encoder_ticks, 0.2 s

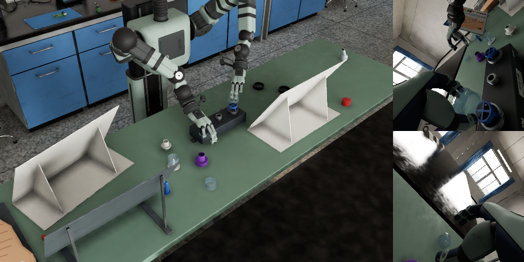R joints 131 25 33 110 35 33 -11, 604 -193 130, 34 -3 -94, 94 -8 34, 59, tips 12 4 105, 20 75 106, 5 74 106, -8 34 55. L joints 145 25 12 130 -17 13 -59, 460 85 133, 18 -20 -96, -65 71 -27, 40, tips 12 -13 104, 20 -66 105, 5 -65 105, -9 -36 47. Torso joints 668. Base. Camera 1472 -967 1097, -60 50 -62, 64 77 0
3540,2335,2423,3296,2445,2420,1924,59,12,4,105,20,75,106,5,74,106,-8,34,55,3701,2330,2183,3522,1853,2196,1375,40,12,-13,104,20,-66,105,5,-65,105,-9,-36,47,668,0,0,2048

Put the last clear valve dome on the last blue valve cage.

3501,2354,2390,3176,2348,2346,1810,59,12,4,105,20,75,106,5,75,106,-8,34,55,3700,2330,2183,3522,1853,2196,1375,25,13,-24,104,20,-59,104,5,-61,104,-9,-36,47,668,0,0,2048
